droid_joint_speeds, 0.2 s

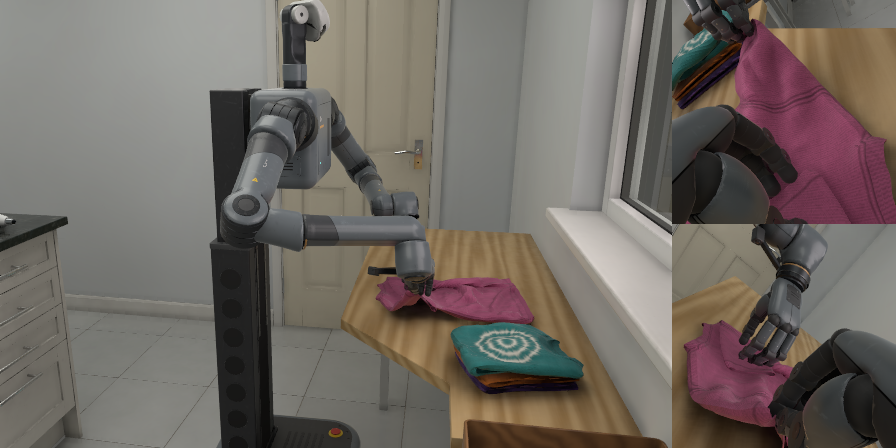R joints -13 57 -7 115 111 -63 -79, 385 -222 100, 6 40 -92, 12 91 40, 0, tips 16 53 118, 24 57 125, 6 56 125, -13 50 121. L joints 22 46 -69 123 31 -50 8, 363 -3 45, -2 3 -100, -35 94 4, 29, tips 17 -24 124, 26 -70 125, 6 -70 125, -15 -70 121. Torso joints 746. Base. Camera 377 -1522 614, -14 96 -26, 99 14 0

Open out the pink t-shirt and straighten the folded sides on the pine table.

[0.00, 0.00, 0.00, 0.00, 0.00, 0.00, 0.00, 1.00, 0.000, 0.000, 0.000, 0.000, 0.000, 0.000, 0.000, 0.000, 0.000, 0.000, 0.000, 0.000, 0.06, -0.13, -0.01, -0.13, 0.02, -0.01, 0.00, 0.69, 0.000, 0.000, 0.000, 0.000, 0.000, 0.000, 0.000, 0.000, 0.000, 0.000, 0.000, 0.000, 0.000, 0.000, 0.000, 0.00]
